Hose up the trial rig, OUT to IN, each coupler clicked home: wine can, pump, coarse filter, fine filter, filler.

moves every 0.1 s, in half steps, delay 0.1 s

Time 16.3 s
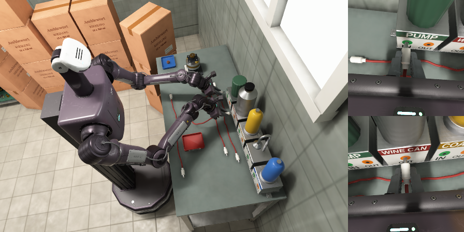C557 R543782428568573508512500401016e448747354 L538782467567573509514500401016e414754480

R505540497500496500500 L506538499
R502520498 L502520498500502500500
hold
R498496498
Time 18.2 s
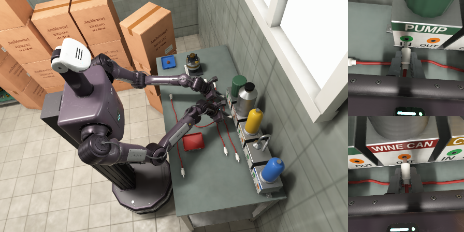C557 R547791428568573509514500401015e448747357 L540791466568573508512500401016e414753481

R518496501 L500496498
R526494500
R534492501 L500498498502500502500
R542492502
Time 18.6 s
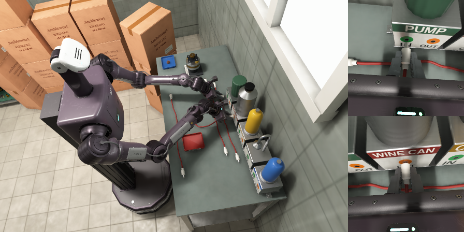C557 R550791429567574509514500401016e450744359 L540790466568573508512500401016e415753481

R536492503
R534490501
R504504499500500500500
hold
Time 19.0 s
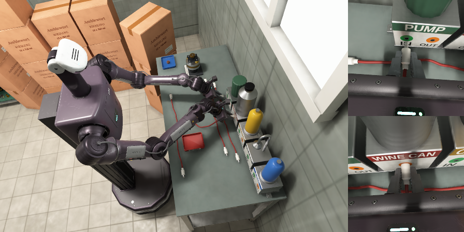C557 R551791429566575509514499401016e451742362 L540790466568573509512500401016e416753480

hold
hold
hold
hold
